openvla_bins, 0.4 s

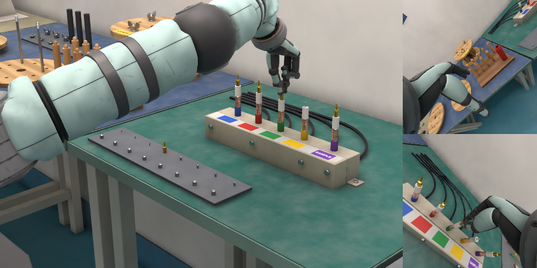R 155 -87 1277, 3 92 38, 75 -27 60, 0, tips 13 34 104, 14 45 106, 6 36 58. L -514 -295 1421, 2 93 38, -75 26 -61, 81, tips 13 10 103, 18 -89 104, 3 -90 105. Base. Camera 544, -2 -93 -38

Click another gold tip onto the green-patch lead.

128 132 130 128 128 128 1 128 128 128 128 128 128 128 128 128 128 128 128 128 128 128 255 128 128 128 128 128 128 128 128 128 128 128 128
